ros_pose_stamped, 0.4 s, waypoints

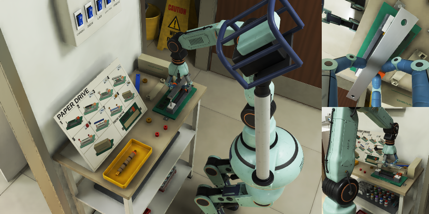R 349 -81 103, -4 1 -100, 98 -17 -4, 27, tips 0 -26 133, 15 11 130, -15 11 130. Base. Camera -7 1120 1272, 24 -65 -72, -94 -34 0
pose: {position: {x: 0.3492, y: -0.0813, z: 0.1033}, orientation: {x: -0.766, y: -0.643, z: 0.011, w: 0.016}}
gripper: {position: 0.0267}
thumb: {thumb_x: 0.0000, thumb_y: -0.0258, thumb_z: 0.1329}
index: {index_x: 0.0154, index_y: 0.0115, index_z: 0.1299}
middle: {middle_x: -0.0152, middle_y: 0.0115, middle_z: 0.1299}
base: {forward: 0.0000, left: 0.0000, turn_left: 0.000}

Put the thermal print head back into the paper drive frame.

pose: {position: {x: 0.3483, y: -0.0814, z: 0.0981}, orientation: {x: -0.766, y: -0.642, z: 0.023, w: 0.034}}
gripper: {position: 0.0123}
thumb: {thumb_x: 0.0000, thumb_y: -0.0184, thumb_z: 0.1288}
index: {index_x: 0.0129, index_y: 0.0074, index_z: 0.1278}
middle: {middle_x: -0.0127, middle_y: 0.0074, middle_z: 0.1278}
